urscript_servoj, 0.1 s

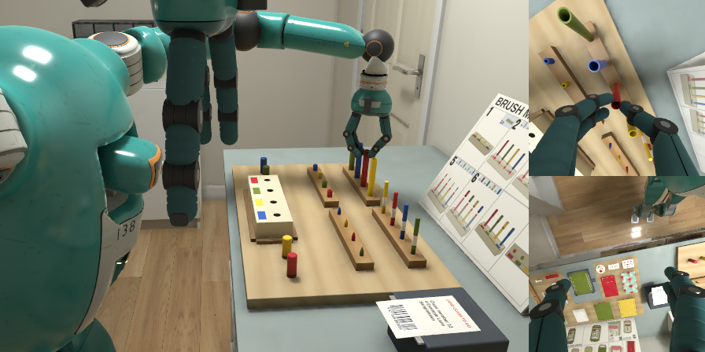R joints 130 104 -72 114 125 -115 -43, 321 -354 373, 0 0 -100, 0 100 0, 126, tips 0 -75 146, 12 74 147, -12 74 147. L joints 100 73 -85 71 -78 84 -3, 575 393 127, 0 0 -100, 93 -38 0, 10, tips 0 12 146, 12 -13 147, -12 -18 146. Torso joints 448. Base. Camera 379 -688 493, -3 93 -37, 100 4 1
servoj([2.2671, 1.8123, -1.2616, 1.9831, 2.1842, -2.0109, -0.7574]) # right
rq_move(0) # right
set_thumb([0.000, -0.075, 0.146]) # right
set_index([0.012, 0.074, 0.147]) # right
set_middle([-0.012, 0.074, 0.147]) # right
servoj([1.7503, 1.2683, -1.4782, 1.2331, -1.3571, 1.4649, -0.0554]) # left
rq_move(234) # left
set_thumb([0.000, 0.012, 0.146]) # left
set_index([0.012, -0.013, 0.147]) # left
set_middle([-0.012, -0.018, 0.146]) # left
set_torso([0.448])
set_base([0.000, 0.000, 0.0000])

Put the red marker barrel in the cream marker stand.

servoj([1.7732, 1.2740, -1.4704, 1.2288, -1.3531, 1.4951, -0.0574]) # left
rq_move(242) # left
set_thumb([0.000, 0.009, 0.146]) # left
set_index([0.012, -0.009, 0.146]) # left
set_middle([-0.012, -0.017, 0.146]) # left
